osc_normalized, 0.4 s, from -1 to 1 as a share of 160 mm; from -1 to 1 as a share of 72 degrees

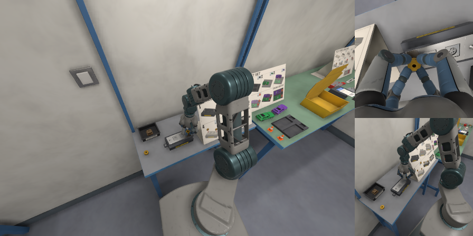R 503 -41 68, 0 -1 -100, 75 66 -1, 21, tips 0 -20 157, 21 0 156, 0 20 156, -19 0 156. Base. Camera 17 145 761, 66 -15 -74, -23 -97 0

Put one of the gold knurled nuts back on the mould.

[-0.002, -0.001, -0.001, 0.000, -0.006, -0.671, 0.92, 0.000, 0.000, 0.000, 0.000, 0.000, 0.000, 0.000, 0.000, 0.000, 0.000, 0.000, 0.000, 0.000, 0.000, 0.000]
